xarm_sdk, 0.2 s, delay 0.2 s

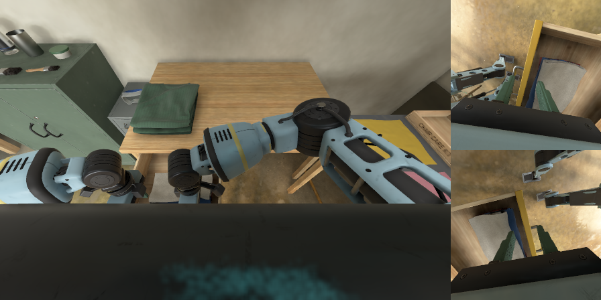R 281 99 826, -13 0 -99, -99 -1 13, 45. L 279 286 824, -15 -1 -99, 99 1 -15, 45. Base. Head 0 57. Camera 155 0 1353, 54 0 -84, 0 -100 0
right.set_servo_cartesian([281.4, 98.8, 826.4, 172.3, 0.0, -89.4])
right.set_gripper_position(350)
left.set_servo_cartesian([279.0, 286.5, 824.0, -171.5, 0.3, 90.3])
left.set_gripper_position(344)
base.move(0.0, 0.0, 0.0)
head.move(0.0, 57.4)

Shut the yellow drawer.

right.set_servo_cartesian([282.1, 98.7, 826.2, 172.2, 0.0, -89.4])
left.set_servo_cartesian([279.6, 286.4, 823.9, -171.4, 0.3, 90.4])
base.move(-60.6, 0.0, 0.0)
